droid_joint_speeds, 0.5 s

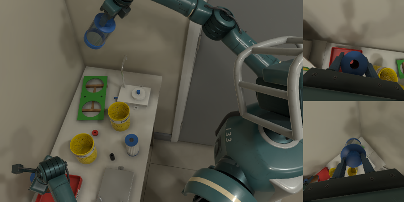R joints 111 4 -83 33 86 -81 -152, 693 -73 484, 51 12 -85, 7 -99 -10, 43. L joints 48 61 -42 91 -130 76 45, 565 449 202, 48 19 -86, 40 -92 2, 56. Torso joints 459. Base. Camera 89 439 1106, 34 -44 -83, -78 -62 1

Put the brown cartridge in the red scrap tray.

[0.00, 0.00, 0.00, 0.00, 0.00, 0.00, 0.00, 0.70, -0.04, 0.00, -0.01, -0.02, -0.01, -0.06, 0.00, 0.57, 0.000, 0.000, 0.000, 0.000]
